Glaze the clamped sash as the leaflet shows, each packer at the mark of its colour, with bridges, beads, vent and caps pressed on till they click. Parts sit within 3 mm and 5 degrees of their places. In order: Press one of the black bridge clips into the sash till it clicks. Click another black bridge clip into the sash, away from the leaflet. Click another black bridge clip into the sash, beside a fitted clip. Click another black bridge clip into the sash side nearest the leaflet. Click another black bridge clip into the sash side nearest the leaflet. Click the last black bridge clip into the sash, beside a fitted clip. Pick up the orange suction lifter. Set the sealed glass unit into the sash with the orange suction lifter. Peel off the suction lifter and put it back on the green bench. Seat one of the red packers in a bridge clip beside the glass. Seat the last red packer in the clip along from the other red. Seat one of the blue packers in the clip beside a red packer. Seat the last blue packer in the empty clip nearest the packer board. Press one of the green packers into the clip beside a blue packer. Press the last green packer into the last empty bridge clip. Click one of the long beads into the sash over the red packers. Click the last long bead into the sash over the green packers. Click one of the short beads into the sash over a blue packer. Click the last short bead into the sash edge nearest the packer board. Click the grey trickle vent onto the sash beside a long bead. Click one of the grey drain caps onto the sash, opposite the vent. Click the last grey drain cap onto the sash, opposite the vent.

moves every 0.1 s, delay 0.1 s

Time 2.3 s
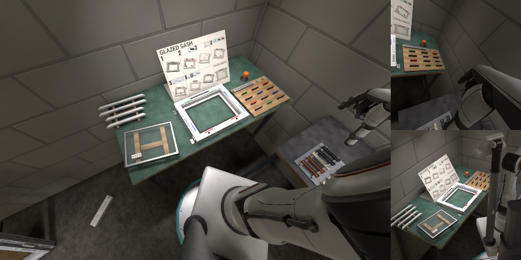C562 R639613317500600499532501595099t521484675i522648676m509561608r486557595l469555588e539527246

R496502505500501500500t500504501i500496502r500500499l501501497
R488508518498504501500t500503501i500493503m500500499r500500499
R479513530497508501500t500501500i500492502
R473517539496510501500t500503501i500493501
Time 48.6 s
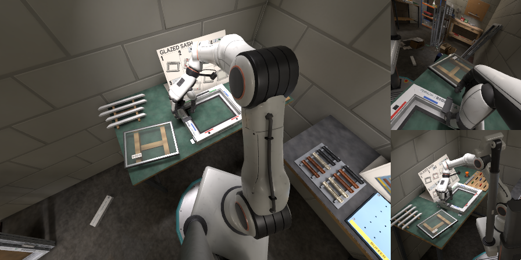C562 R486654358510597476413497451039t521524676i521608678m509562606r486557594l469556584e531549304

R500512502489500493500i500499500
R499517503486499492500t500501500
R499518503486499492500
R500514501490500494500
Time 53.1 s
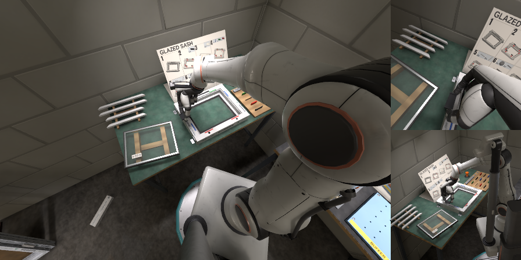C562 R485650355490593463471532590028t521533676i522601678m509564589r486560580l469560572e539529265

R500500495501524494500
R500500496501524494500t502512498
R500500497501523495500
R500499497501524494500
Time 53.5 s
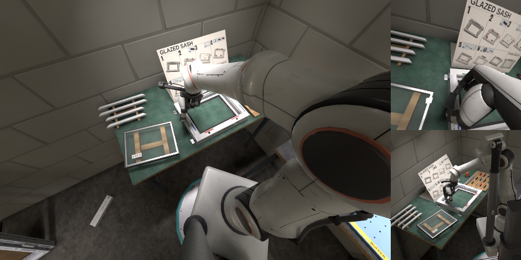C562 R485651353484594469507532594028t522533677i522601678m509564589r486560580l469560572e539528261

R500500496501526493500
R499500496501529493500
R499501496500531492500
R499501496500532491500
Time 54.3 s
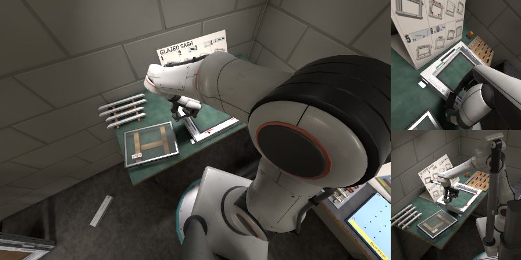C562 R484651351484598486587520545028t522533677i522601678m509564589r486560580l469560572e527532270

R498502497494532493500
R498502497493533493500
R499503497492533494500
R499503497492533495500
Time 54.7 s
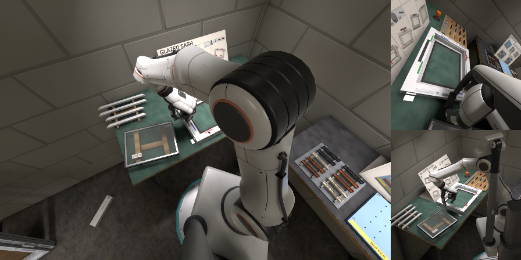C562 R483652350487598485599513496028t522533677i522601678m509564589r486560580l469560572e518539282

R500502497492534496500
R499502497491534498500
R500503498491533499500
R501503498490533500500
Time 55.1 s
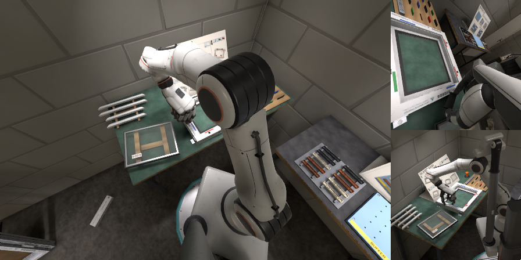C562 R483653349483597482584505447028t522533677i522601678m509564589r486560580l469560572e515546294

R501502497491533502500
R501502497492530502500
R501503497494522502500
R502505498494514505500
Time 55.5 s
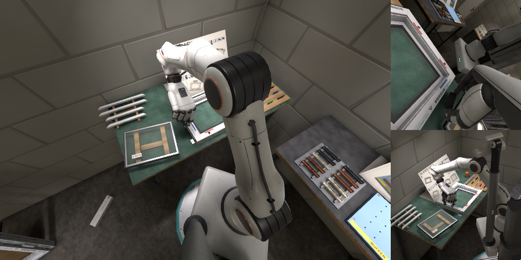C562 R482654348474595481554498416028t522533677i522601678m509564589r486560580l469560572e519550300

R504509501492506511500
R506511503491502516500
R507512503491500517500
R507509502494500513500
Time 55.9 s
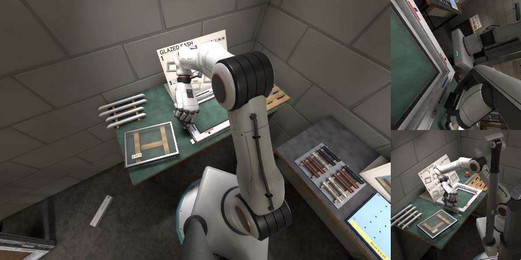C562 R483659348455584471550497413028t522533677i522601678m509564589r486560580l469560572e524554307

R507506503497500506500
R508503503500500500500
R507500502504500493500
R505497501507500488500
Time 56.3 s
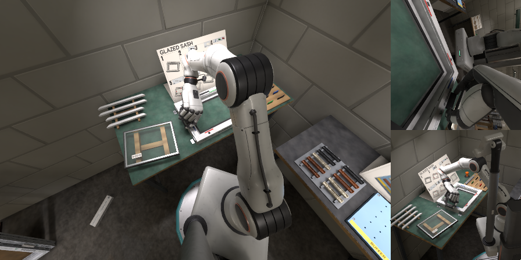C562 R486661350453583471549497413028t522533677i522601678m509564589r486560580l469560572e525555309

R501496499509500486500
R500497499510500484500
R499497498509500484500
R498497497509500484500
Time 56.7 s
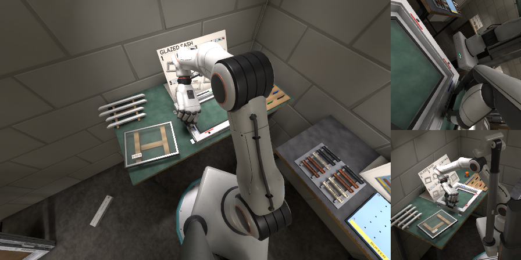C562 R487660350474595483549497413028t522533677i522601678m509564589r486560580l469560572e521551303

R497498497509499484500
R497498497509499484500
R497498497509500484500
R498499497509500485500
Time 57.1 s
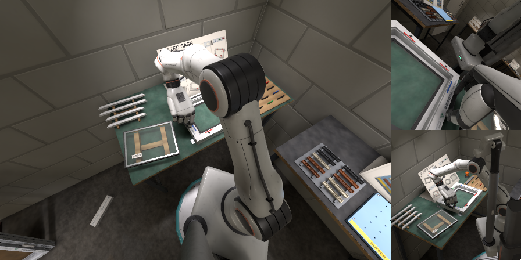C562 R486660350498600496549497413028t520533677i521601678m509564589r486560580l469560572e515550299

R499500497508500486500
R498499497506500489500
R497498497
R498496497500500500500
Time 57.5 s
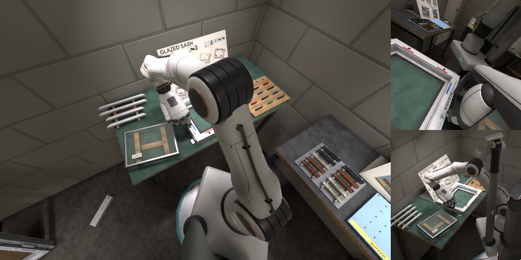C562 R486660350514599505549498413028t521533677i522601678m509564589r486560580l469560572e511551297

R499492498497501504500
R501488499496501507500
R502488501496500509500
R507488499498500508500
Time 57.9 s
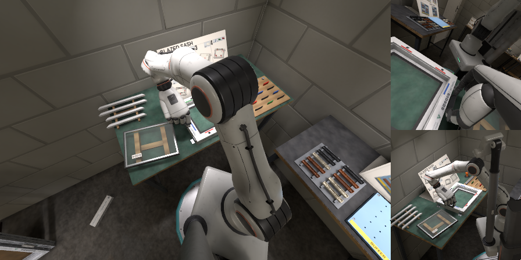C562 R485656349504600500549498413028t522533677i522601678m509564589r486560580l469560572e514549296

R518485495505500508500
R529484493509500507500
R536491493504500502500
R533504496496500497500
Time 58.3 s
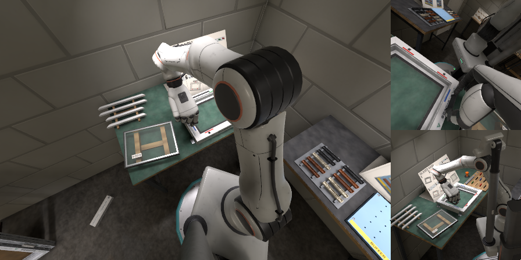C562 R495651348496600508549509413028t522533677i522601678m509564589r486560580l469560572e523540287

R520517499492500495500
R510521500492500495500
R503513500
R501502499499500498500
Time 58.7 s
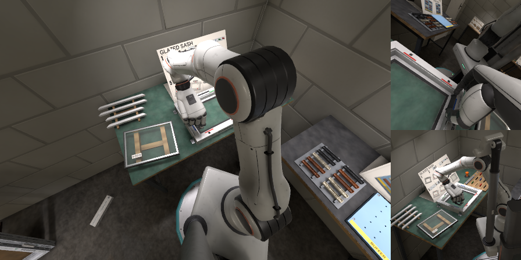C562 R501657347501600498549498413028t522533677i522601678m509564589r486560580l469560572e522544293

hold
R501500499500500500500
R501504499499499503500
R502513499496499508500
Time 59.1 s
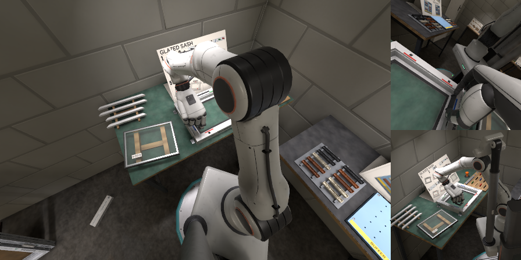C562 R501658347500600497549497413028t522533677i522601678m509564589r486560580l469560572e522544294

R502519499494499510500
R502519500496499507500
R500514500t501508499i501493499
Rt500501500i500499500
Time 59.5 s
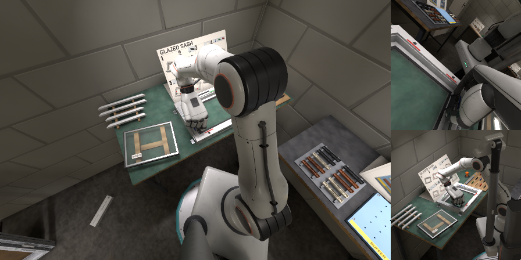C562 R501666346491599491551497414028t523532677i522601678m509564589r486560580l469560572e522547298

Rt500499500i500501500
R501500499t499498500i500501500
R501500499t499498500i500502500
Rt499497500i500502500
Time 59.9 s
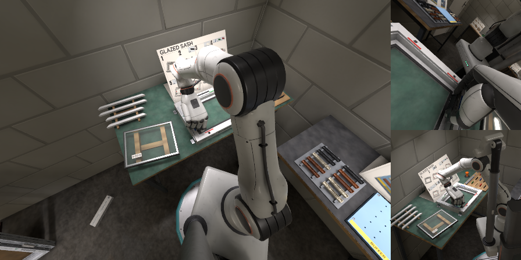C562 R501666346491599491551497414031t523531677i522603678m509564589r486560580l469560572e523547298

Rt499496500i500504500
Rt499495500i500502500
hold
Rt500496500
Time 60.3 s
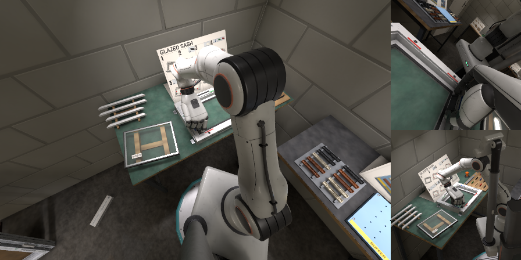C562 R501666346491599491551497414036t522527677i522606678m509564589r486560580l469560572e523547298

R503499500501500498500
R509499504505501492500
R509499513506504490500t499500500m500499505r500499502l501498503
R498498526505510494500t499502500m500499508r500499505l501497504
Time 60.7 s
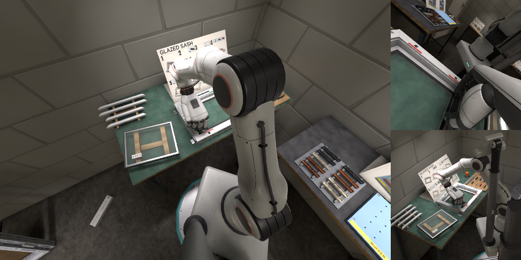C562 R504666350499600497548497412039t522524677i522606678m509564590r486560580l469559573e522547299

R490499529503512499500m500499508r501496507l501497508
R492500516m500500509r500498508l500499505
R494500501m500500508r500500506l500499504
R493500494m500499507r500501505l500500502
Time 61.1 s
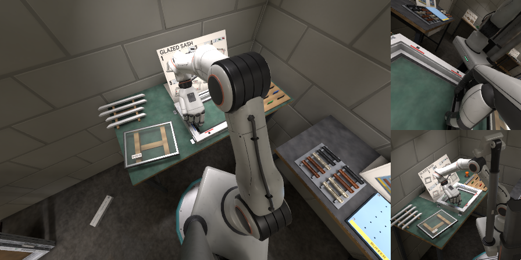C562 R501666357501600499538499408036t521526677i522606678m509563602r486557589l469556580e520552304

R491499493r500500503l501500502
R492500494r500500503l501500502
R493500495r500499502l501500502
R496502496l500500502
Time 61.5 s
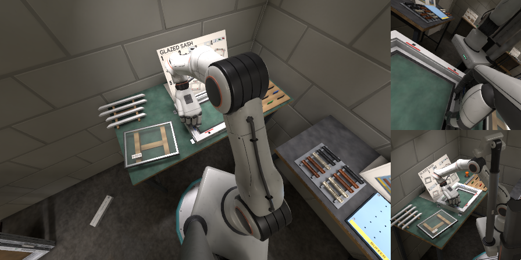C562 R497667355501600500539499408036t521526677i522606678m509561605r486557593l470556583e519552303

R497503497
Ri498501500
hold
hold
R505493501i497502500
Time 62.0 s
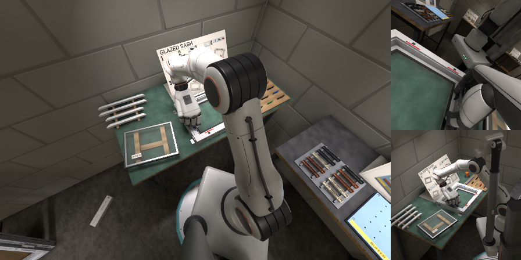C562 R497667355501600499539499408035t521526677i523605678m509561605r486557594l469556584e518552303

R512482505
R519469506501497501500
R525463505500490500500i501500500
R537474507500482499500
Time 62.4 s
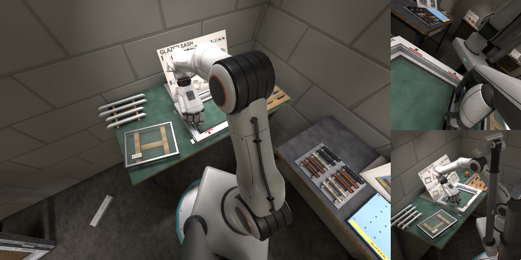C562 R503658357499600500543500410036t521526677i520607678m509561605r486557594l469556584e523547299

R550488511500475499500i501500500
R559497514500471498500
R561498514500469498500
R560499513500469498500
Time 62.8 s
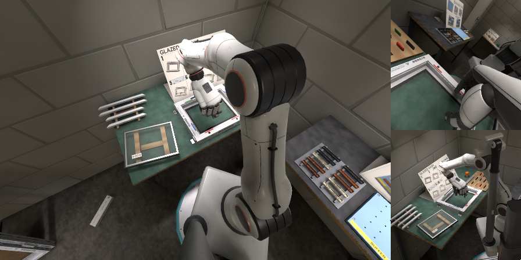C562 R524653363499600499574500433036t521526677i521607678m509561605r486557594l469556584e530541293

R560499513500470497500t500499500
R559499513501470497500
R560499514501470497500
R561498513501470497500
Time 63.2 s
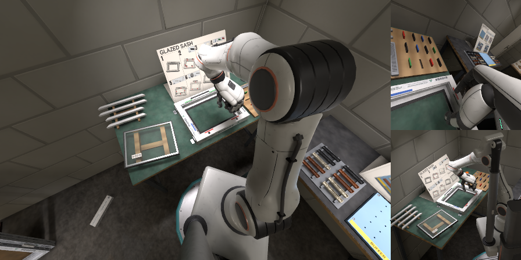C562 R550653369500600499596500473037t521526677i521607678m509561605r486557594l469556584e538536285

R560498513502470497500
R559499513502470498500
R559500513502470498500
R555503511502472498500
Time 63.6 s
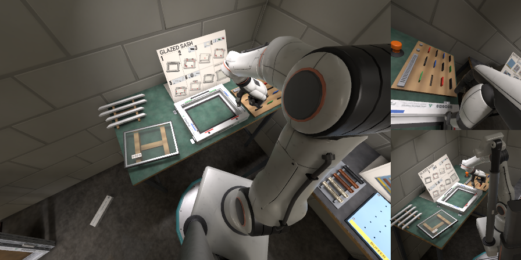C562 R576653375500600499598500519037t521526677i521607678m509561605r486557594l469556584e546532276

R548507509502476497500
R532515506502484498500
R515520503502492498500
R506514500
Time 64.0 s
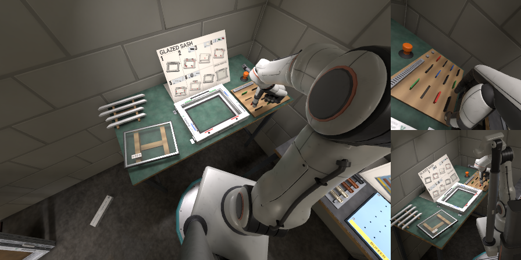C562 R593658379501600500588499548037t521526677i521607678m509562605r486557594l469556584e551532277

hold
hold
hold
R500509501500500500500t500501500i500499500
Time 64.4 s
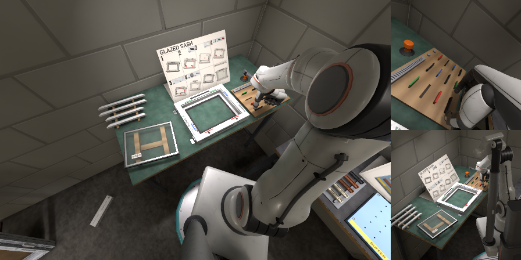C562 R594661379502600501587497549037t521526677i521607678m509562605r486557594l469556584e551532277

R500518501
R500517501
R500510500t500504500i500497500
Rt500506500i500494500
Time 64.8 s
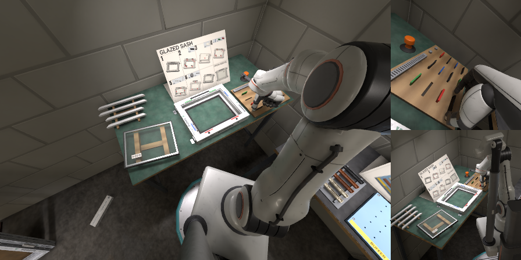C562 R594667380502600501587498549036t521526677i521606678m509561605r486557594l469556584e552534282

hold
R500500499t500505500i500494500
Rt500505500i500498500
Rt500504499i500495499m500500499
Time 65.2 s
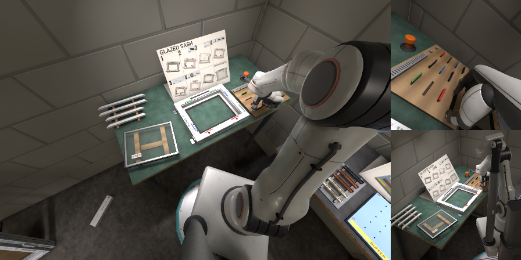C562 R594667380502600501587498549029t521531677i522601679m509561605r486557594l469556584e552534282

Rt501509498i501491498m500500496r500501496l501500497
Rt501513497i501487497m500499495r500500496l501501496
Rm500500495r500500496
Rt501513498i501487498m500500495r500500496l501501497
Rm500500495r500500496l501501497
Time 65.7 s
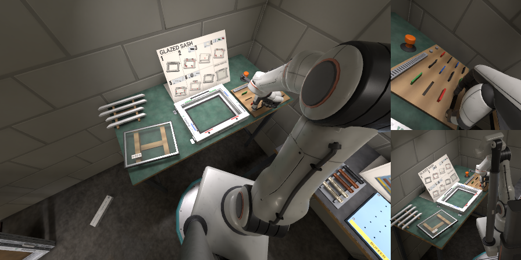C562 R594667380502600501587498549026t521532676i521599678m509561599r486557589l470557580e552534282

Rm500500496r500500496l500501497
R501498499m500500496r499501496l500501497
R500486498m500500496r499501496l500501497
R498472498
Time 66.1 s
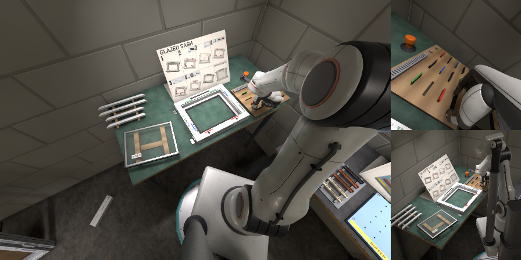C562 R594667380502600501587498549026t521533677i521599678m509561594r486557584l470558576e552534280

R489463495t501513497i502488497m500501497r500501497l500501497
R478465490t499495502i499507502m499501514r500499511l501497510
R464478484t499492502r500499512
R507508502500500500500
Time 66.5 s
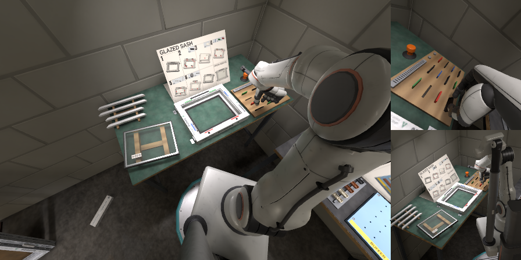C562 R587652377503600502587497549013t522542676i522592677m509561599r486556588l470557579e548530269

hold
hold
hold
hold
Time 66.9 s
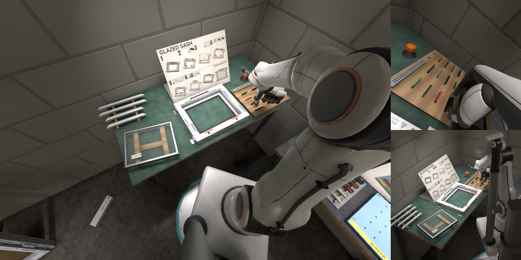C562 R591656378502600501587497549020t521537676i522596679m509562605r486557594l470556585e549531273

R503504500t500496500i499503499
R506510501t500498500i499502499
R508512501t500493500i499507500
R507510500t500490500i500510500
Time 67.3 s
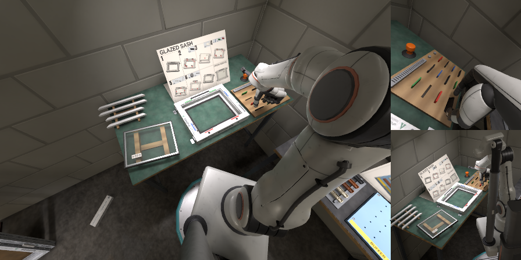C562 R593659379503600501587497549024t521535676i521598678m508562606r486557594l470556585e551532276

Rt500491500
R501501499
hold
hold
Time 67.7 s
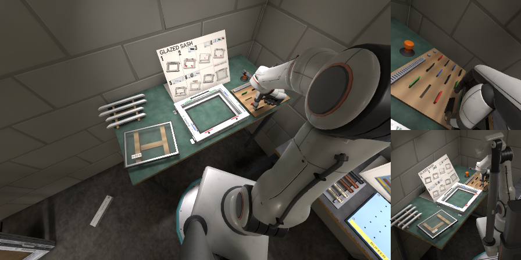C562 R594661379503600501587497549038t521525676i522608678m508562606r486557594l470556585e551532277

R504504495504498507500t501501500i500499500
R508509492508497513500t501505500i500497500m500500499r500500499l500500499
R509510491508498512500t500501500i500499500r500501500l500499500
R505508494506498509500t500504500i500498500r500500499
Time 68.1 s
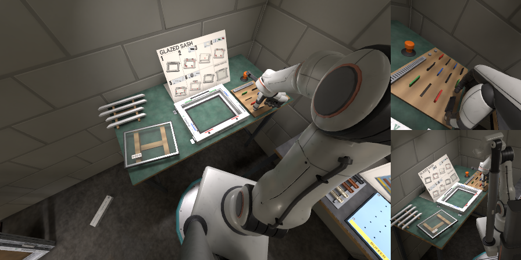C562 R595664378491599508586504551035t522528676i522606678m508562605r486557594l470556584e554532274

R501506498503499505500t500499500i499500500m500500501r500500501
R500504499t500499500
R499502500l500501500
hold
